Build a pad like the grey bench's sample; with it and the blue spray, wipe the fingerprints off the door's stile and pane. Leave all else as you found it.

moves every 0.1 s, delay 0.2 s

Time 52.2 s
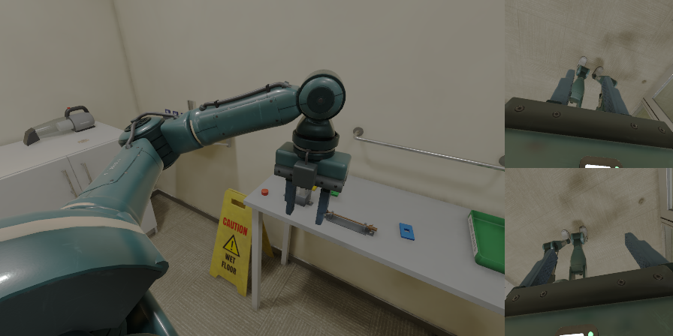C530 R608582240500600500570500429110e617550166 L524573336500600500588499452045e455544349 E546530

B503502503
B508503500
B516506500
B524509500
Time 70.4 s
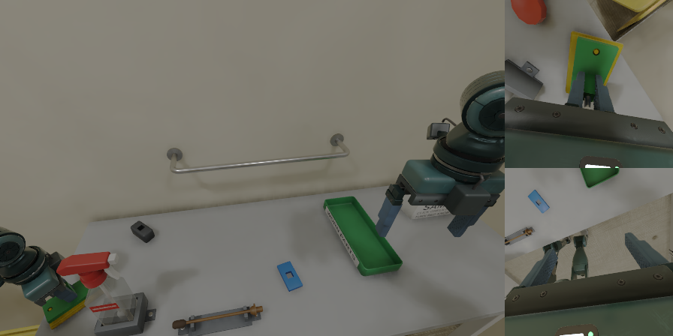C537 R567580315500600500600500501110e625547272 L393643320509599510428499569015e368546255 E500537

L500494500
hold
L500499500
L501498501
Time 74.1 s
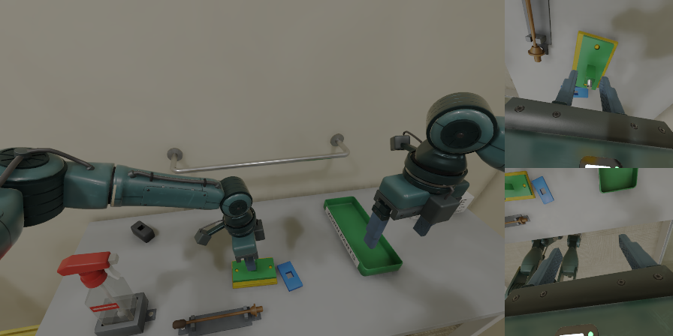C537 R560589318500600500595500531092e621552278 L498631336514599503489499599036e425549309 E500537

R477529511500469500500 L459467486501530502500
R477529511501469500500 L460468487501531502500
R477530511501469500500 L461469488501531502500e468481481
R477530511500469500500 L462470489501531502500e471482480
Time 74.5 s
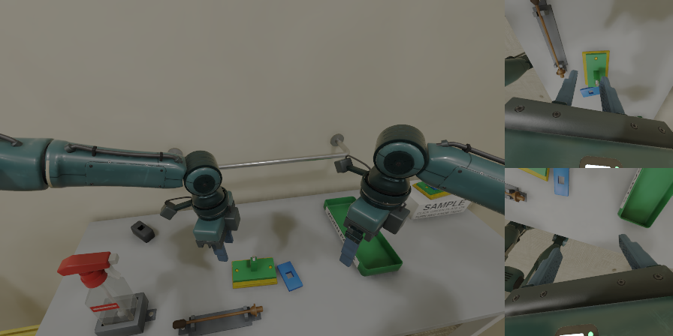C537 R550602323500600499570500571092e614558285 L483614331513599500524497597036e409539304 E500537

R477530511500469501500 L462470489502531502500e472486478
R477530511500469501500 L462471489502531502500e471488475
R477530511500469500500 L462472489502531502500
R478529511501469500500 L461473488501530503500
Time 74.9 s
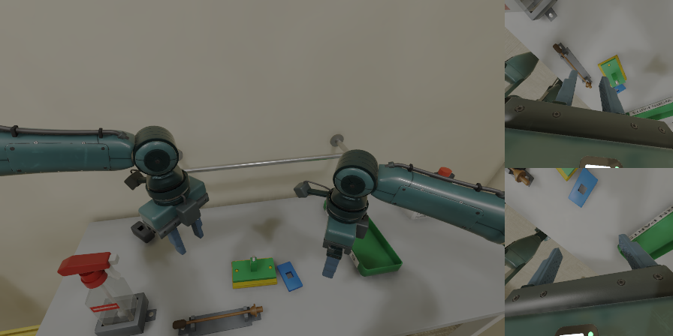C537 R539615328500600500530500595092e605564291 L466601326508600498565496576036e395532294 E500537

R478529511501469500500 L459473486501530503500
R479530510500471500500 L457474485502531502500
R485534507500480500500e482509506 L454475483502531502500
R492535504500490500500 L455476483502528502500
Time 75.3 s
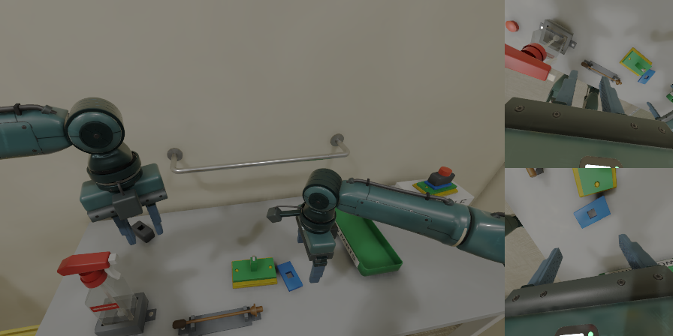C537 R529628332500600500483500599092e595569296 L449588320503600498592497539036e382528281 E500537

R497522502501496500500 L472485489501517501500
L491496496499506501500
L500500500499501501500
R501500500 L500501501
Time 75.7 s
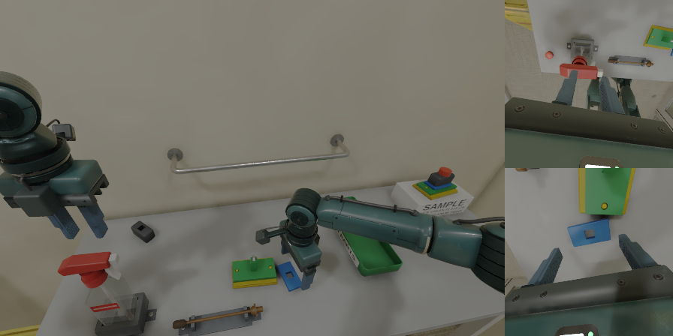C537 R525641335501600500463500593092e589573298 L432579314501600501600499502036e373530266 E500537

R500501500
R497509500
R495517500499501501500
R496519500
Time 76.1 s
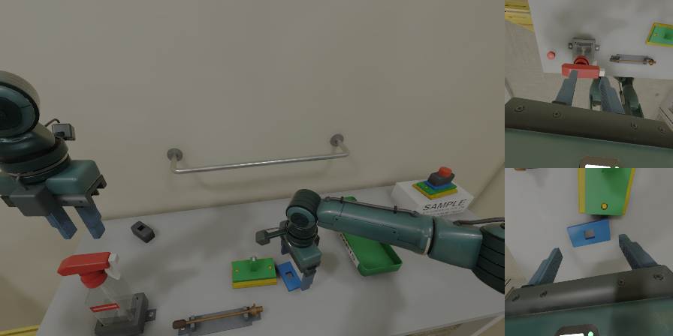C537 R525642335500600500464500593092e589573298 L431579314500600500600500501036e373530266 E500537

R498517500
R499511500
hold
hold
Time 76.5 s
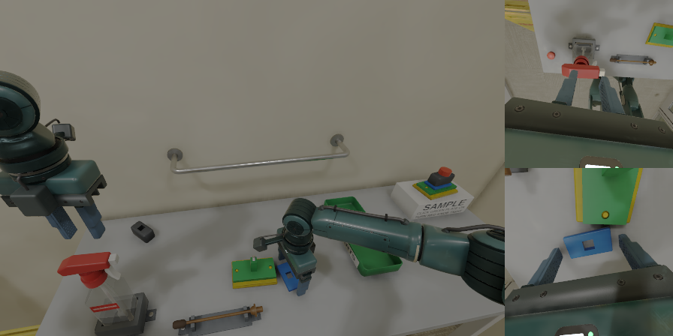C537 R523649335499600499465501593092e586577297 L431579314500600500600500501036e373530266 E500537

R500500500501500500460
R500500500501500500460
R500500499500500500460
R500500500500500500460
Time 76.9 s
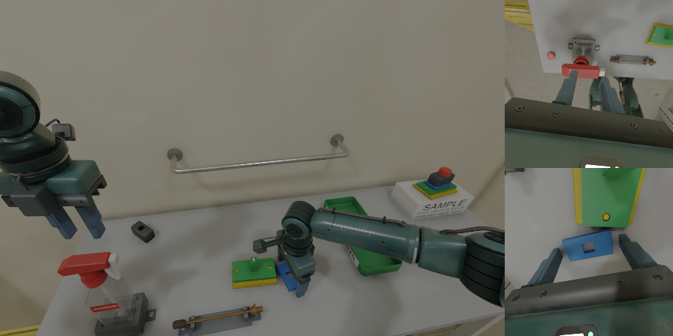C537 R523650335499600500464500593090e586577297 L431579314500600500600500501036e373530266 E500537

R500500500500500500460
R500500500500500500490
R500500500500500500490
R500500500500500500490
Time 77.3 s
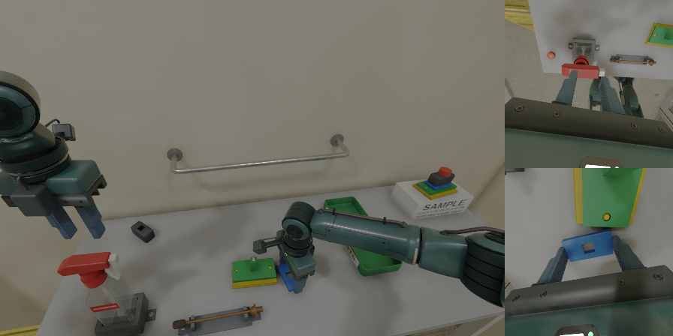C537 R523650335499600500464500593070e586577297 L431579314500600500600500501036e373530266 E500537

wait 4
R499481500
R497463500500498500500
R493459499500487500500
R488465497499475500500
R485470498499469500500 L500500500
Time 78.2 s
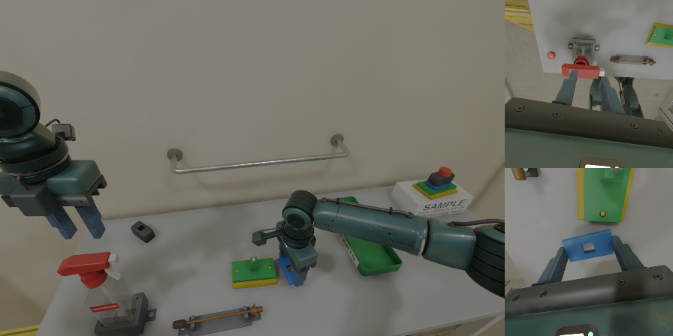C537 R522640334499600500461499592070e587574298 L431579314500600500600500501036e373530266 E500537

R484475498499468499500
R484480498500468499500e490485510
R485485498500469500500e490487509
R484488499500468500500e490490507
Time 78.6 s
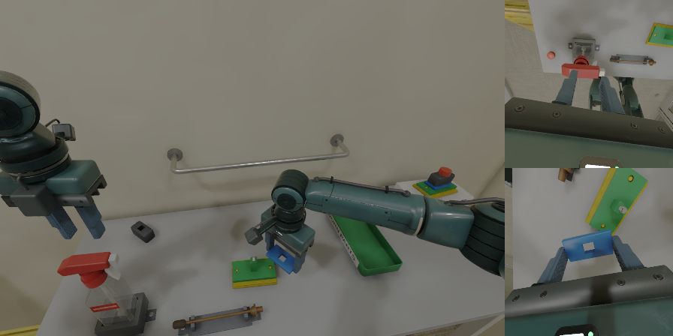C537 R516627333500600500424500565070e585568302 L431579314500600500600500501036e373530266 E500537

R483490500500468500500e486492507
R482492501500468500500
R481495502499470500500
R484502501500476500500
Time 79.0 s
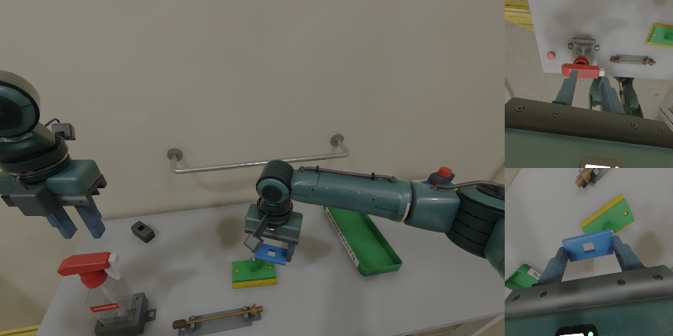C537 R508622333500600500402500521070e579563306 L431579314500600500600500501036e373530266 E500537

R488508501500483500500
R494507501500490500500
hold
hold
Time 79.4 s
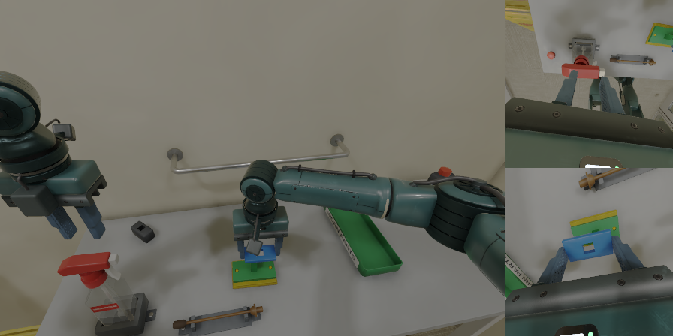C537 R502624333501600500401501489070e573562308 L431579314500600500600500501036e373530266 E500537

R500500500
R499501500
R496506504
R493511509501501501500
R493513509
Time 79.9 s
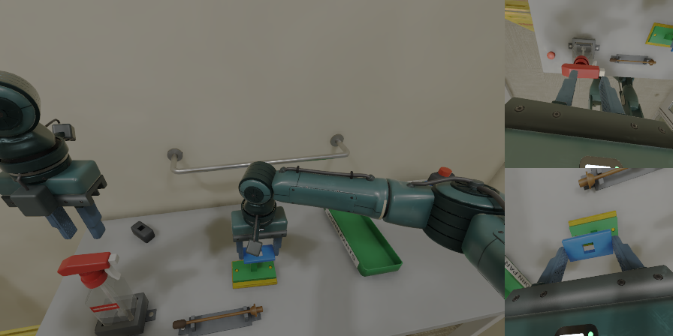C537 R502624334500600500401500487070e572562308 L431579314500600500600500501036e373530266 E500537

R495514506
R498515503501500500500
R499515501
R500509500
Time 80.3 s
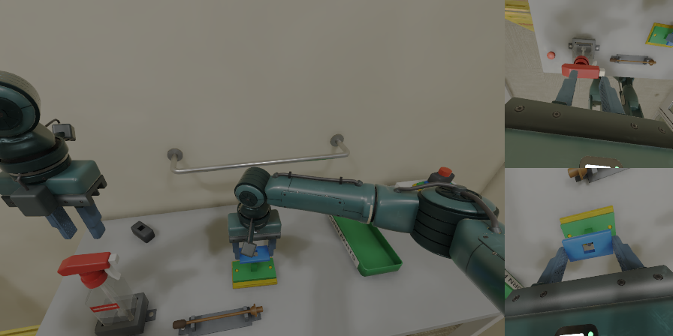C537 R499630337500600501401500488070e569565308 L431579314500600500600500501036e373530266 E500537

hold
hold
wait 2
R500501500
R500504500
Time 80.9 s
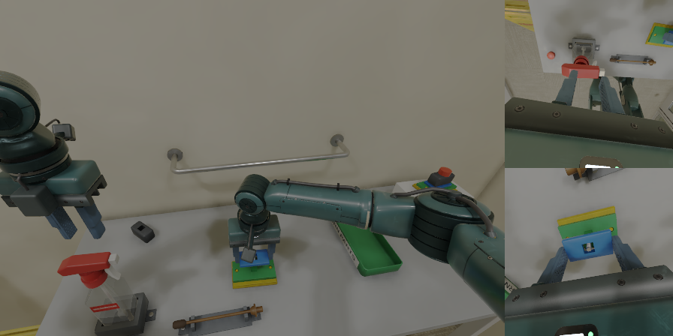C537 R499634337500600501401500488070e568567307 L431579314500600500600500501036e373530266 E500537

R499508500
R499513500
R500518500
R501520500
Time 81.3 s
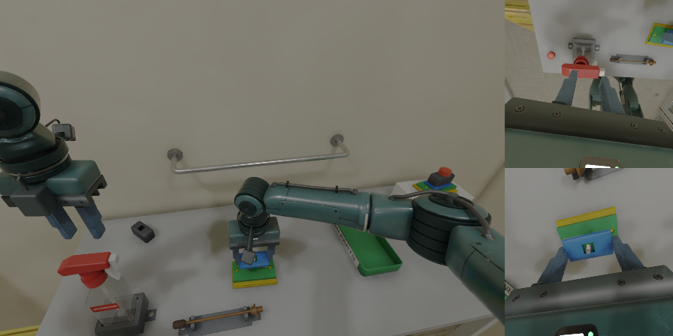C537 R499636337500600501401500488070e567568307 L431579314500600500600500501036e373530266 E500537

R501520500500500500515
R500512500
hold
hold
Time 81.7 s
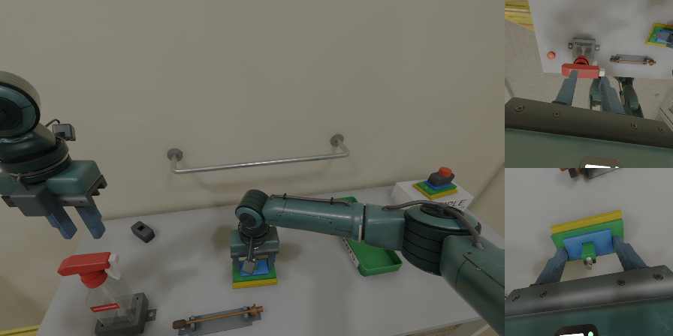C537 R499644337500600501401500488079e566572306 L431579314500600500600500501036e373530266 E500537

hold
hold
R500480500 L494518519502506500540
R501461499500501500500e508479507 L488536538503512499540e505508510
R505459499500507500500 L486544545503515498540e507508515
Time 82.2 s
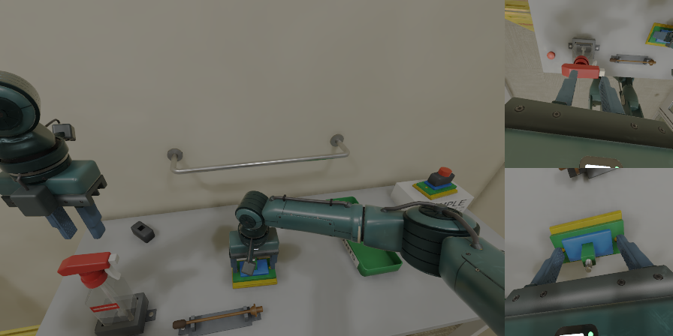C537 R499645337500600501401500488085e566572306 L431579314500600500600500501036e373530266 E500537

R511468496499515500500 L486543545504515499540
R517474494499523500500 L486542545505515499540
R520479494500529500500 L486542545505515499540
R521483493500531500500 L485543545504515499532
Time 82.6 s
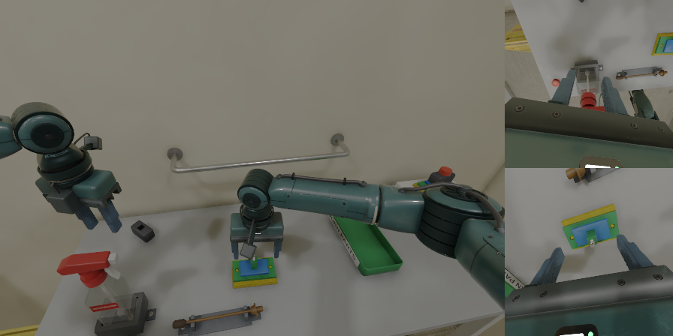C537 R501628336499600501400499500085e571564308 L426596331502600504598499481047e376533272 E500537

R522484492500531500500 L485543545504515499500
R523484492500531500500 L486543544505515499500
R523484492499532500500 L487543542505514499500
R522484493499532500500e521493492 L492543532504510499500e522522522
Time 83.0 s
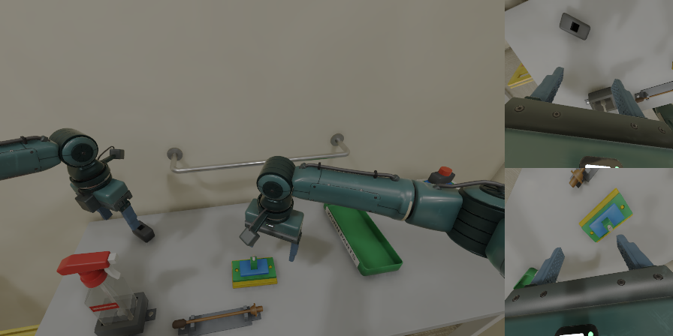C537 R511620333500600501410499543085e581562305 L420614351505600508591498459083e382541282 E500537

R522483493500532500500 L496541521502505500500
R523483492500531500500 L499525510502502500500
R523484492500531500500 L500509503
R522484492500531500500
